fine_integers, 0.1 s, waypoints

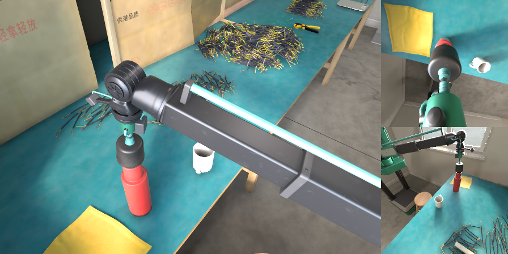R 978 201 337, 10 3 -99, 50 -87 3, 0. Camera 582 483 860, 42 -57 -71, -79 -61 2
97788,20060,33710,30310,8085,1651,0

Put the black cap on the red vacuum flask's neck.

97669,20107,32280,30309,8087,1644,0
